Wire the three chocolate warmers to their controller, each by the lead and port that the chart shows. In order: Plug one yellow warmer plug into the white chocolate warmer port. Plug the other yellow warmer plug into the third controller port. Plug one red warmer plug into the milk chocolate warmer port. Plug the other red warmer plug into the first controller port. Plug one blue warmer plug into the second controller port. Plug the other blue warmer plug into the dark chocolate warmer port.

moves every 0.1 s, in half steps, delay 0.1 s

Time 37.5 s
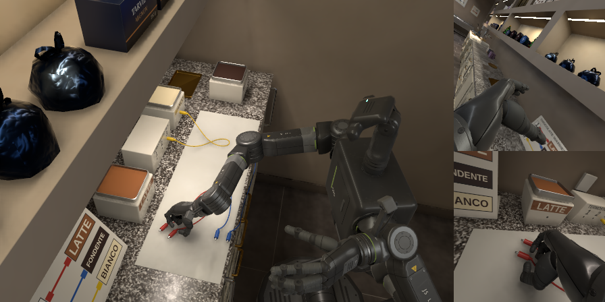C545 R467784432479594473422501562012t518528607i517566608m507543574r490541566l479539560e531749500 L532663346406516532534520592096t515512623i521394624m504394625r487393622l472396602e622713308

R496520493
R504512495
R506506499
R506506499
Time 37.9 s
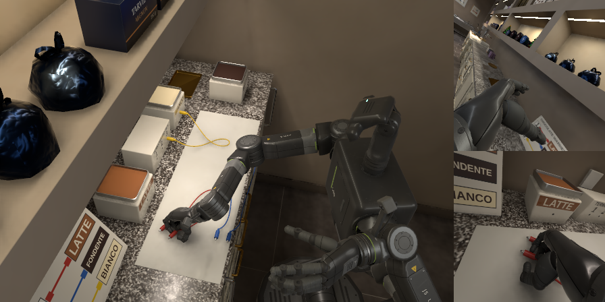C545 R467788430479594473422500562012t518528607i517566608m507543574r490541566l479539560e531750499 L532663346406516532534520592096t515512623i521394624m504394625r487393622l472396602e622713308

hold
hold
hold
Rt499500500
Rt500505500i501495500
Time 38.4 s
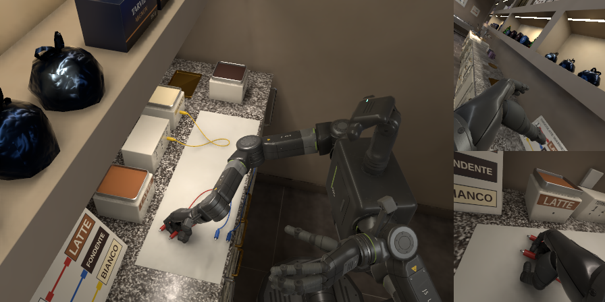C545 R467788430479594473422500562012t518528607i517566608m507543574r490541566l479539560e531751499 L532663346406516532534520592096t515512623i521394624m504394625r487393622l472396602e622713308

hold
R501500502i501495500
Ri500495500
Ri500495500
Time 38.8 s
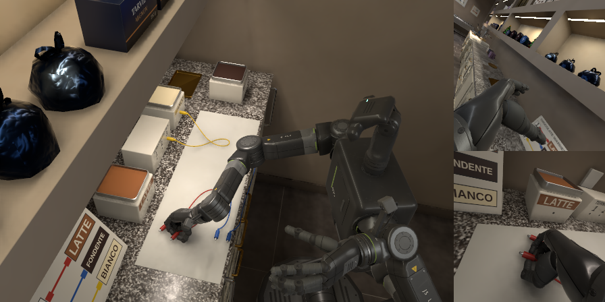C545 R467788430479594473422500562004t518533606i518560608m507543574r490541566l479539560e531751498 L532663346406516532534520592096t515512623i521394624m504394625r487393622l472396602e622713308

Rt499501500i500495500
Rt499499499i500499499
Rt500503497i501497497m500500498r500500498l500500498
Rt501507496i502494496m500500497r500500497
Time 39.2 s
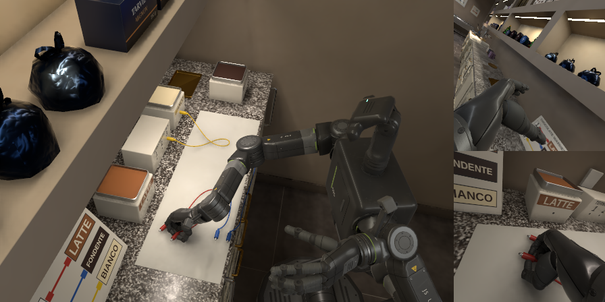C545 R467788430479594473422500562004t518532606i518558607m507543574r490541566l479539559e531751498 L532663346406516532534520592096t515512623i521394624m504394625r487393622l472396602e622713308

Ri501494497m500500497l501500497
R500488504498504501500t500504499i500495499m500500497r500500497
R496468509496508500500t500502500i500497500m500500497r500500497l501500497
R492452514495514499500m500500497e494474497
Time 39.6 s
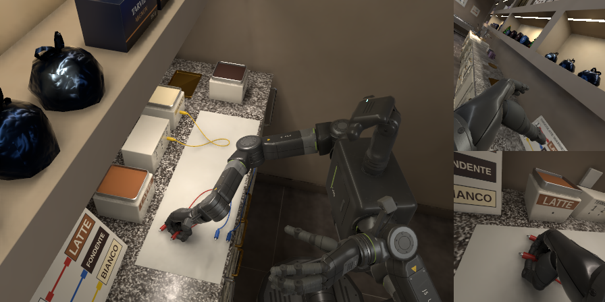C545 R467786430478594473423501564002t518534606i518558608m507543570r491540562l480539556e531750499 L532663346406516532534520592096t515512623i521394624m504394625r487393622l472396602e622713308

R491448519491518496500m500500497r499500497l500500498e493470500
R488454528485528495500i500496498m500500497r499500497l500500498
R485462537479540492500
R481472543475548489500
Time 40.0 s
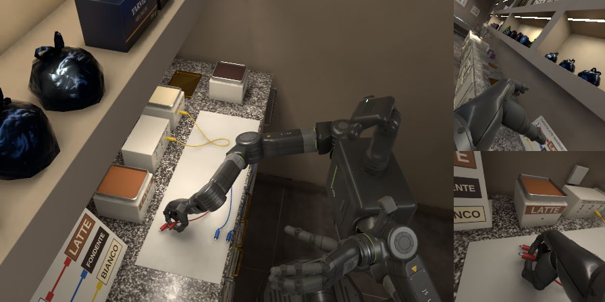C545 R464777435476592468437511577002t518534606i518558608m507543566r490540559l479539554e530746499 L532663346406516532534520592096t515512623i521394624m504394625r487393622l472396602e622713308

R482478545473552490500i501496498m500501498r500501499l500501499
R482482545473554490500
R483486547473554490500
R485492546475554489500e499494498
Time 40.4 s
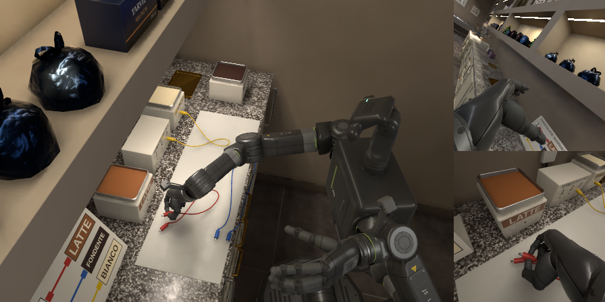C545 R460773444470587461470530590003t518534606i519558608m507544564r490541558l478540553e530745498 L532663346406516532534520592096t515512623i521394624m504394625r487393622l472396602e622713308

R485496546476554491500r500502499l500501499e500494500
R484500544476550491500e499496498
R482508541477548493500e501500497
R476520538482540492500
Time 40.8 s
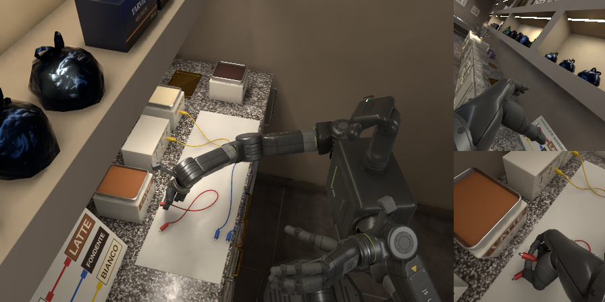C545 R456773452461582459505546588003t518534606i519558608m507544564r490543557l478541552e530745498 L532663346406516532534520592096t515512623i521394624m504394625r487393622l472396602e622713308

R467528531485532495500
R471524522491520496500
R484514512
hold
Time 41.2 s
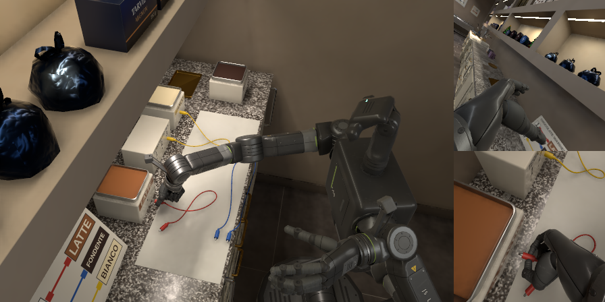C545 R450778456457581460520552583003t518534606i519558608m507544564r490543557l478541552e530744495 L532663346406516532534520592096t515512623i521394624m504394625r487393622l472396602e622713308

Rt501502499
hold
hold
hold
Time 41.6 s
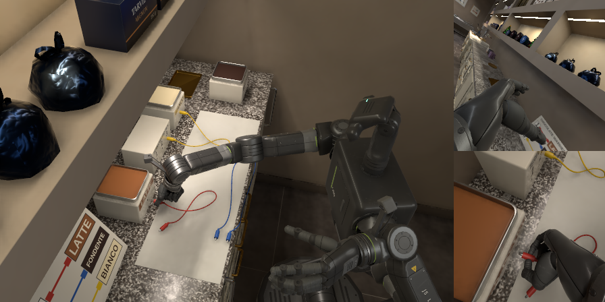C545 R450778456457581460520552583003t518534606i519558608m507544564r490543557l478541552e530744495 L532663346406516532534520592096t515512623i521394624m504394625r487393622l472396602e622713308

R503496501
hold
R504496502
hold
hold
